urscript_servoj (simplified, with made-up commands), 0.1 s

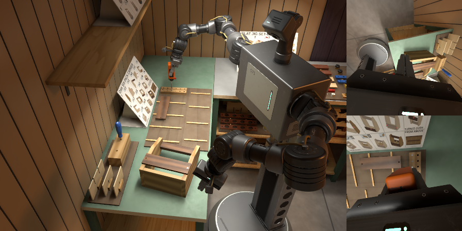R joints 100 111 -109 93 -62 -5 90, 265 -745 206, 30 -11 -95, -32 -95 1, 42. L joints 115 42 -120 122 -53 0 29, 499 223 310, 21 -24 -95, 62 -72 31, 0. Torso joints 909. Base. Camera 822 851 1264, -25 -72 -65, -93 36 -3
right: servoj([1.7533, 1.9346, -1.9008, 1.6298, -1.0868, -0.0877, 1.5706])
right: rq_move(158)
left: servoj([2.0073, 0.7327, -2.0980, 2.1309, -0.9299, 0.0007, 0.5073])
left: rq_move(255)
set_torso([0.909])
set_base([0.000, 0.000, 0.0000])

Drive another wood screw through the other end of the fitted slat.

right: servoj([1.7528, 1.9371, -1.8962, 1.6338, -1.0905, -0.0890, 1.5715])
right: rq_move(181)
left: servoj([2.0076, 0.7344, -2.0983, 2.1326, -0.9297, -0.0001, 0.5069])
left: rq_move(243)
set_base([0.000, 0.000, 0.0002])
